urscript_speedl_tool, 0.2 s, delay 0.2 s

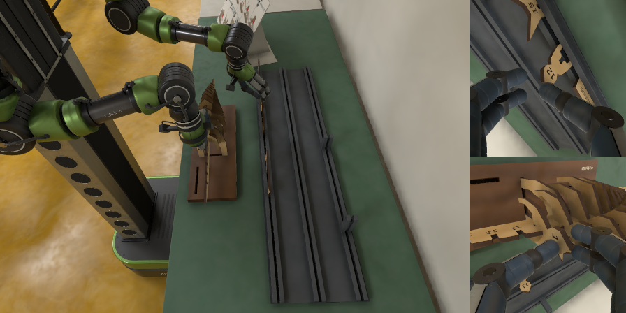R -125 619 540, 7 83 55, -5 -55 83, 12, tips 0 2 140, 12 31 147, -12 31 147. L 33 706 778, 46 88 -8, -69 41 60, 12, tips 0 0 141, 12 -28 147, -12 -28 147. Base. Camera 810, -5 80 59, 100 7 0

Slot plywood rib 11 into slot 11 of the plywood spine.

speedl(in_tool([-0.099, -0.005, 0.005, 0.21, -0.37, 0.49]), a=5) # right
rq_move(232) # right
set_thumb([0.000, 0.000, 0.000]) # right
set_index([0.000, 0.000, 0.000]) # right
set_middle([0.000, 0.000, 0.000]) # right
speedl(in_tool([0.000, 0.000, 0.000, 0.00, 0.00, 0.00]), a=5) # left
rq_move(233) # left
set_thumb([0.000, 0.000, 0.000]) # left
set_index([0.000, 0.000, 0.000]) # left
set_middle([0.000, 0.000, 0.000]) # left
set_base([0.000, 0.000, 0.00])
